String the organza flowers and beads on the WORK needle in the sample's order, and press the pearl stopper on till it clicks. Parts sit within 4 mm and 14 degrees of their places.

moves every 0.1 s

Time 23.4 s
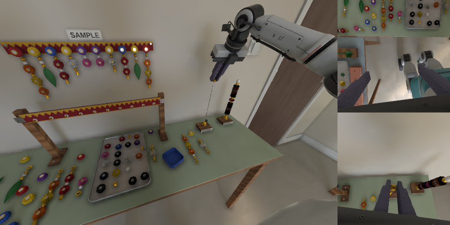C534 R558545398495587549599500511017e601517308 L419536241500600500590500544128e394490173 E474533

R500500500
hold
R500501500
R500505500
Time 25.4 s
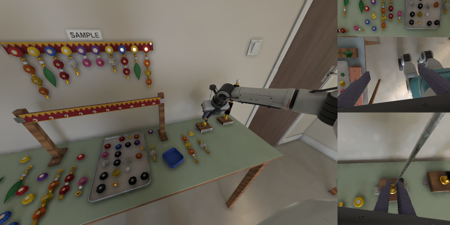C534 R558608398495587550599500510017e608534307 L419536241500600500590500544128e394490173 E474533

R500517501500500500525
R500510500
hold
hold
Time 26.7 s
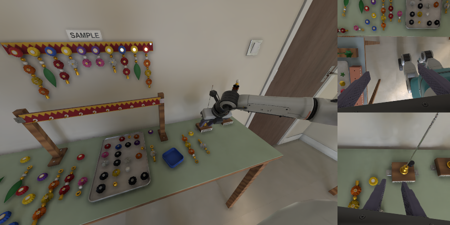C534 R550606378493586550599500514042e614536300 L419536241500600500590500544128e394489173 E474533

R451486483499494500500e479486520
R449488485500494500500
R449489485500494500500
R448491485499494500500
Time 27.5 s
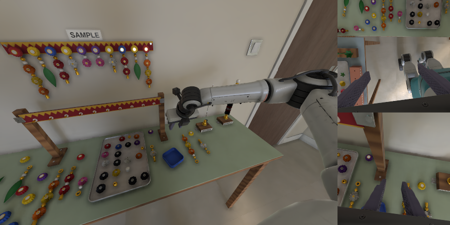C534 R507599365485587548595499531042e588526318 L419535241500600500590500544128e394489173 E474533

R449501486500493500500
R449504485500494500500
R448506485500494501500
R449508485500494501500
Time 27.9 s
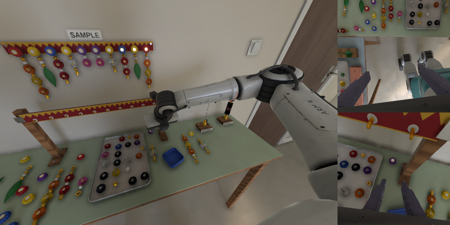C534 R484600358481587546592499540042e569526324 L419536241500600500590500544128e394489173 E474533

R449510486500494501500e456503505
R449512486500493500500e455504502
R450514485500493500500e455506499
R451516485500494501500e457511497
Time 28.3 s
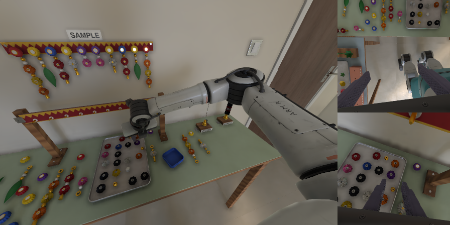C534 R459606350476587543587499550042e548528325 L419536241500600500590500544128e394489173 E474533

R452517486500494501500
R453518486500494501500
R456517487501495500500
R466513491501496500500
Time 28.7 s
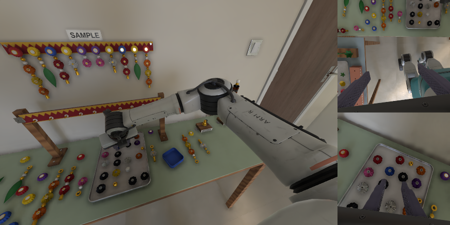C534 R438614344472587541582499557042e529534321 L419536241500600500590500544128e394489173 E474533

R479508494500497501500
R491504498
hold
R500500500
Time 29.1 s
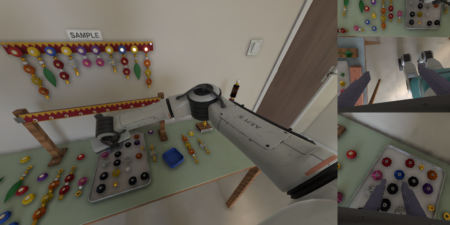C534 R432616342471587540581500559042e524537320 L419536241500600500590500544128e394490173 E474533

hold
R500501500
R500509501
R501517500
R501518500
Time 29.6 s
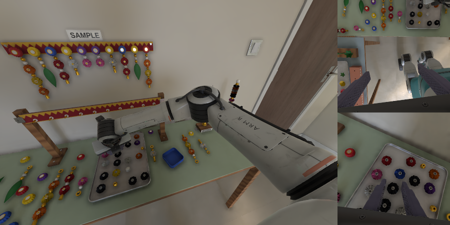C534 R432619343471587540581500559042e524539320 L419536241500600500590500544128e394490173 E474533

R500514500500500500497
R500509500
R500504501
hold
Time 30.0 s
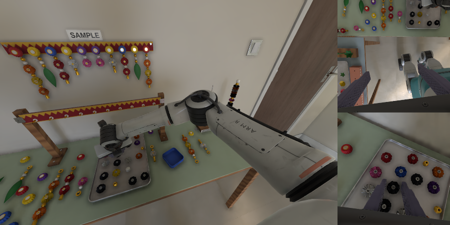C534 R432624343471587540581500559040e523541319 L419536241500600500590500544128e394490173 E474533

R500500500500500500497
hold
R500500500500500500497
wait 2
R500492500
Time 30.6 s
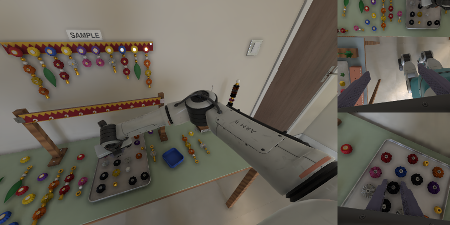C534 R432624343471587540581500559035e523541319 L419536241500600500590500544128e394490173 E474533

R501482500
R507470501
R514462502500502500500
R526461504500503500500
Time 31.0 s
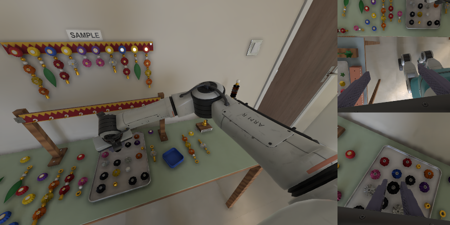C534 R435612343471586541582500558035e528534321 L419536241500600500590500544128e394490173 E474533

R536467505500504500500
R542472507500505500500
R545476508500505499500
R546477508499506499500
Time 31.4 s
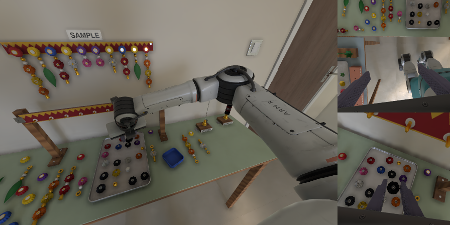C534 R451600346473586543585500553035e544525324 L419536241500600500590500544128e394490173 E474533

R546477509499506500500
R546477510500505500500
R546478511500506499500
R545478512500506499500
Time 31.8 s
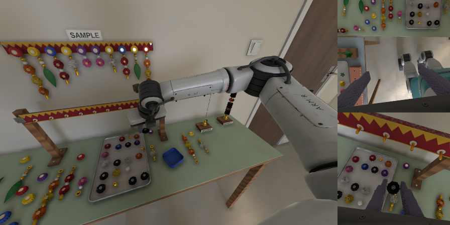C534 R473588350477586545589500545035e563520324 L419536241500600500590500544128e394490173 E474533

R545478513499506499500e540489490
R545477514500506499500e538493489
R544476514500505499500e537497488
R544477515500505500500e536498486
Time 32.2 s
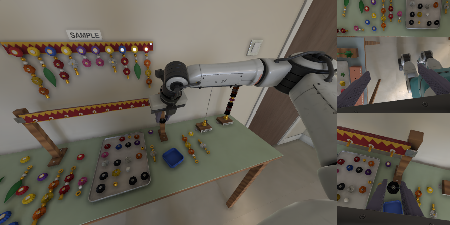C534 R493578356481586547593500537035e581518319 L419536241500600500590500544128e394490173 E474533

R543477516500506500500
R543477517500506499500
R542476519500506499500
R542476520500506499500
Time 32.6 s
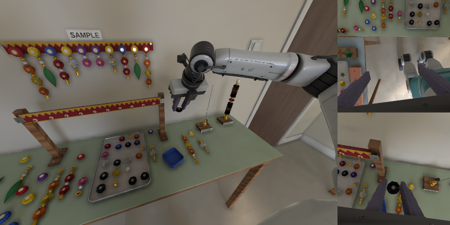C534 R513567364485586548596500529035e595518313 L419536241500600500590500544128e394490173 E474533

R542476520500506500500
R541476520500506500500
R540476521500506499500
R540477523500506499500e510497491
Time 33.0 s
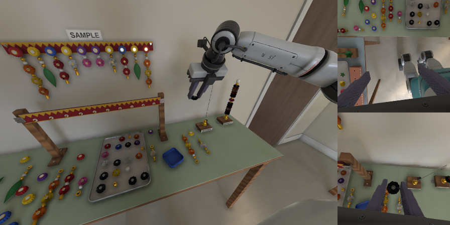C534 R531556373489587549598500521035e602520308 L419536241500600500590500544128e394490173 E474533

R540477524500506500500
R539479526500505500500
R537481530501504499500
R534486534501504499500
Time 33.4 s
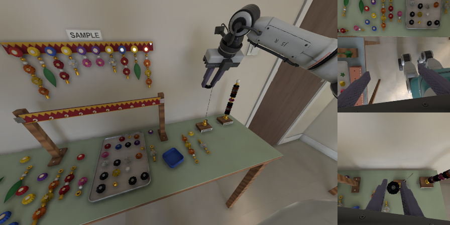C534 R548547385493587549599500514035e604519306 L419536241500600500590500544128e394490173 E474533

R529492535501503500500
R520497528501502500500
R512500519
R504501510
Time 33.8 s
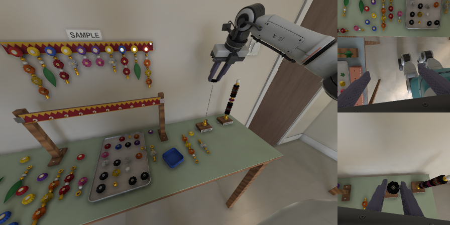C534 R557545396494587549599501511035e601518308 L419536241500600500590500544128e394490173 E474533

hold
R500500500
hold
R500501500
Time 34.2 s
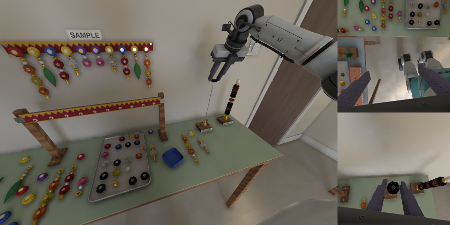C534 R558545398495586550599500510035e601518308 L419536241500600500590500544128e394490173 E474533

R500505500
R500510500
R500513500
R500514500
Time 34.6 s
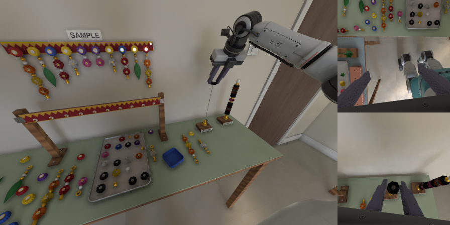C534 R558550398495586550599500510035e602520308 L419536241500600500590500544128e394490173 E474533

R500518499
R500523499e506507498
R500533500e508508496
R500542500
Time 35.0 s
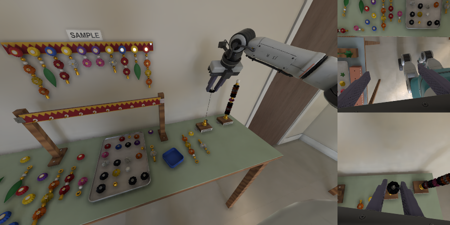C534 R558562398495586550599500510035e605523307 L419536241500600500590500544128e394490173 E474533

R500546500
R500547500
R500547500
R500547500
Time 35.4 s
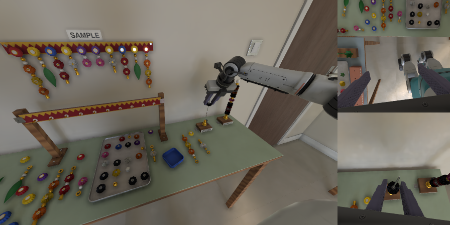C534 R558581398495586550599500510035e608530306 L419536241500600500590500544128e394490173 E474533

R500546500
R500545500
R500540500
R500532500500500500500
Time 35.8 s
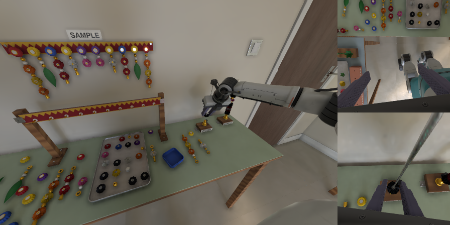C534 R558602398495587550599500510035e609535306 L419536241500600500590500544128e394490173 E474533

R500524500e498503502
R500517500500500500506e498501502
R500508500e499500501
hold
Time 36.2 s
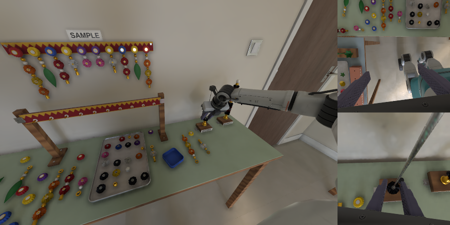C534 R558609398495587550599500510035e608536307 L419536241500600500590500544128e394490173 E474533

hold
hold
hold
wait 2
R501500493
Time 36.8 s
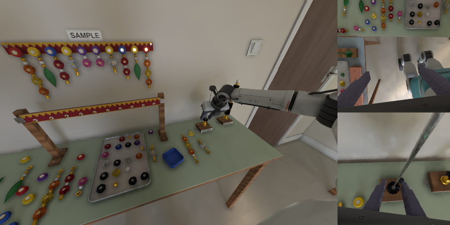C534 R558608398495587550599500510041e608536307 L419536241500600500590500544128e394490173 E474533

R501499483
R501497469
R498496458500499500500
R485494457500497500500
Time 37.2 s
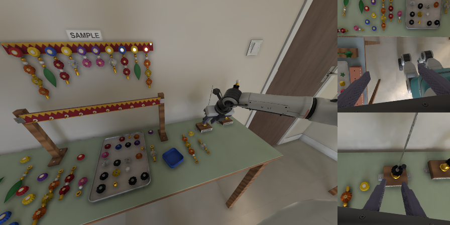C534 R557607383494586550599500511041e615537300 L419536241500600500590500544128e394490173 E474533

R471491462500494500500
R462490468499493500500
R457490471499493500500
R455490473499492500500e486491515
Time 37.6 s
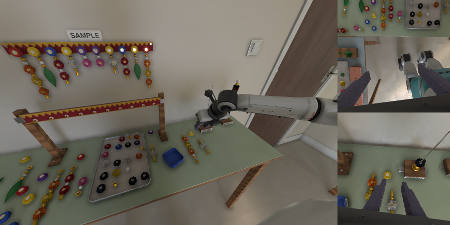C534 R543603370490586550598500520041e615537300 L419536241500600500590500544128e394490173 E474533

R455491473499492500500e483489517
R455492474500492500500e481489518
R455494474500492500500
R455495473499492500500
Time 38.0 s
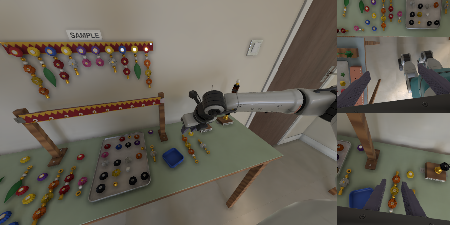C534 R523599358484586548595499532041e606532308 L419536241500600500590500544128e394489173 E474533

R455497473499492500500
R455498473500492501500
R455499474500492501500e466489518
R455501474500492500500
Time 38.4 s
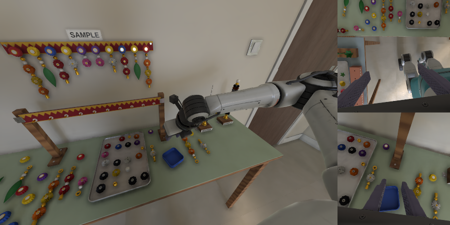C534 R500598345478586545590500544041e592528317 L419535241500600500590500544128e394489173 E474533

R455502474500492500500
R455504473499492500500
R455505473499492501500
R455507473500492501500
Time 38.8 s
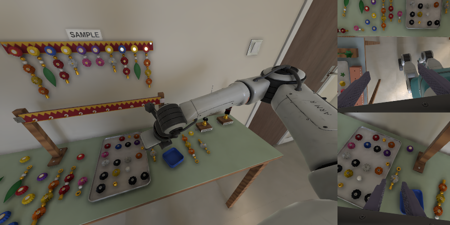C534 R480600333473587542584500555041e572526324 L419535241500600500590500544128e394489173 E474533

R455508474500492501500
R456510474500492500500
R456510474500492500500e455502501
R456512474500492501500e456504498
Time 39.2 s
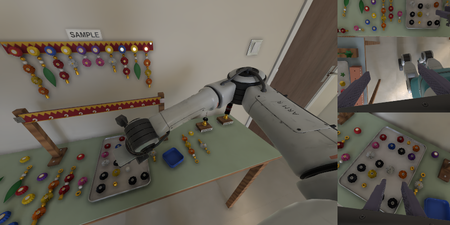C534 R461604321468587539576499564041e551527325 L419535241500600500590500544128e394489173 E474533

R457513474500492501500
R458515474500492500500
R457515475500492501500
R458516475500492501500
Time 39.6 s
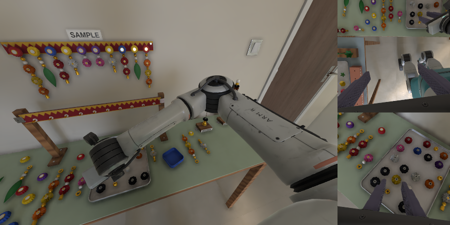C534 R444610311464587535569500572041e531532322 L419535241500600500590500544128e394489173 E474533

R462515477500493500500
R472511483500495500500
R482507489500497501500
R492503496500498501500
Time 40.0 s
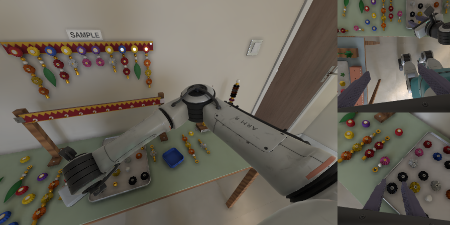C534 R430616302462587532563499577041e519536317 L419535241500600500590500544128e394489173 E474533

hold
R500500500
hold
R500501500
R500509500
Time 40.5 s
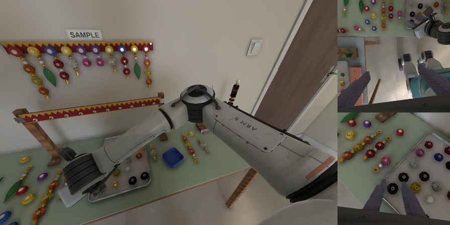C534 R430616302461586532563500578041e519536317 L419535241500600500590500544128e394489173 E474533

R500517501
R500518500
R500514500500500500497
R500509500
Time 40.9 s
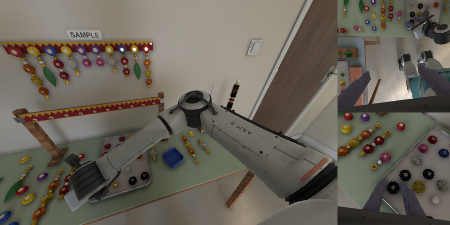C534 R430624302461587532563500578041e518541317 L419535241500600500590500544128e394489173 E474533

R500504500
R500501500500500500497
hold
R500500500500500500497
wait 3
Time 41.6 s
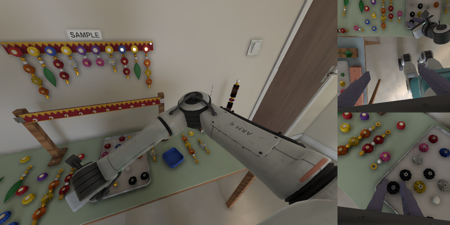C534 R430624303461587532563500578034e518541317 L419535241500600500590500544128e394489173 E474533

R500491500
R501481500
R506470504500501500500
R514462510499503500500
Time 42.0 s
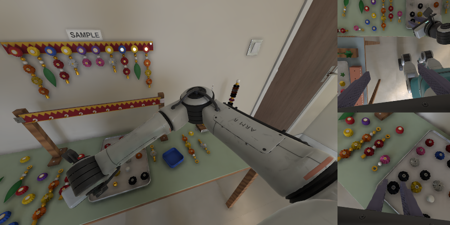C534 R431616303461586532563500577034e520536317 L419535241500600500590500544128e394489173 E474533

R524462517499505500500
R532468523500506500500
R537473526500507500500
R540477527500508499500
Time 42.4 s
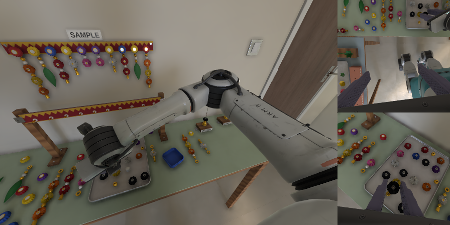C534 R445601312464587535570501572034e535527322 L419535241500600500590500544128e394490173 E474533

R540478528500508499500
R539479529500507500500
R540479528500507500500
R540479528500508499500
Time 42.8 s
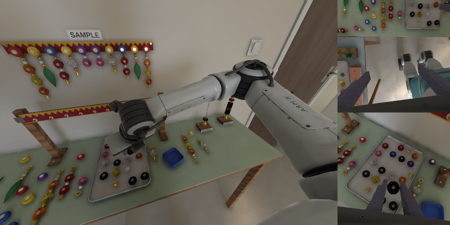C534 R460593324467586538577501564034e554522324 L419535241500600500590500544128e394490173 E474533

R540479528500508499500
R540479528500508499500
R540478528500508500500
R540478528500508500500e537495490
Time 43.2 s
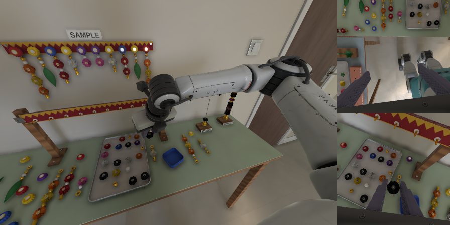C534 R480582338473587542584501554034e573520322 L419535241500600500590500544128e394490173 E474533

R540478528501508499500e534493488
R540479528501508499500
R540479528500508499500
R540479528500507500500
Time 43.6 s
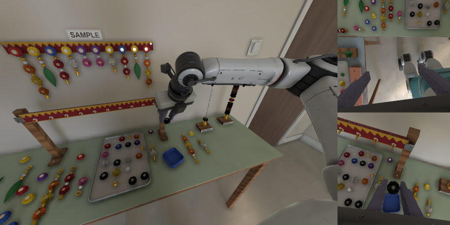C534 R498572350478587545590500543034e588519317 L419535241500600500590500544128e394490173 E474533

R540478528500507500500
R540479528500508499500
R539479528500508499500
R539478528500508500500e516499489
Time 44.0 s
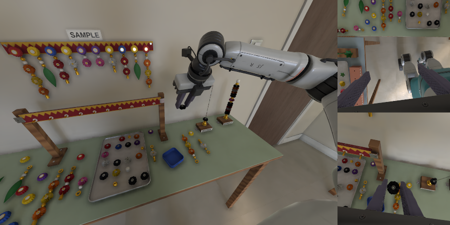C534 R516563363484587547594500533034e598521312 L419535241500600500590500544128e394490173 E474533

R540478527501508500500e514499490
R541478527501508499500e510498492
R540479528500508499500
R539480529500507500500
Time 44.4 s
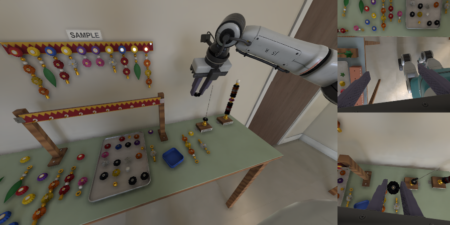C534 R534553375489587548598500521034e603520308 L419536241500600500590500544128e394490173 E474533

R540482531501507500500
R539483532501507500500
R536487534501505499500
R532492534501504499500
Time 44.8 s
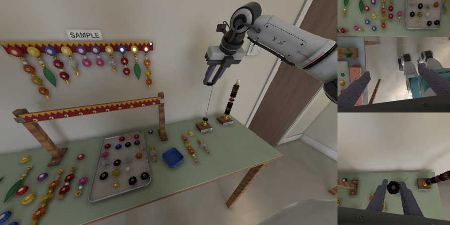C534 R549546387493587549599501513034e603520308 L419536241500600500590500544128e394490173 E474533

R524497527
R514500518
R506501509
hold
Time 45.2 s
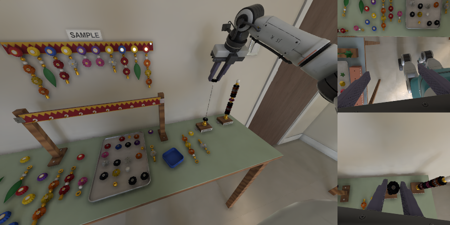C534 R558545398495587550599500511034e601520309 L419536241500600500590500544128e394490173 E474533

R500500500
hold
R500501500
R500505500
R500510500
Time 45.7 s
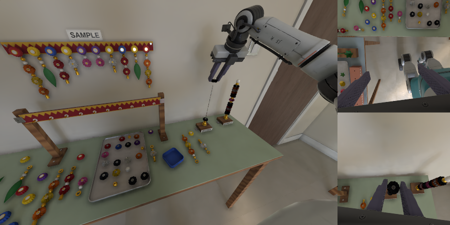C534 R558546398495586550599500510034e601520309 L419536241500600500590500544128e394490173 E474533

R500513501
R499514501
R500517500
R500522499
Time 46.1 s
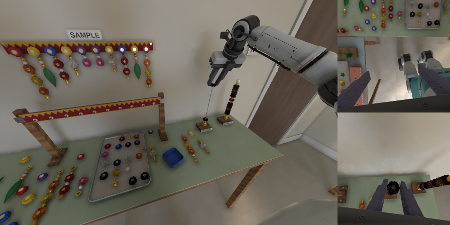C534 R558552398495586550599500510034e603523308 L419536241500600500590500544128e394489173 E474533

R500531500e508508496
R500539500
R500544499
R500545500
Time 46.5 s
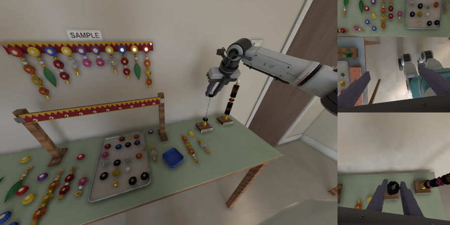C534 R558569398495586550599500510034e607528307 L419536241500600500590500544128e394490173 E474533

R500544500
R500544500
R500544500
R500543500
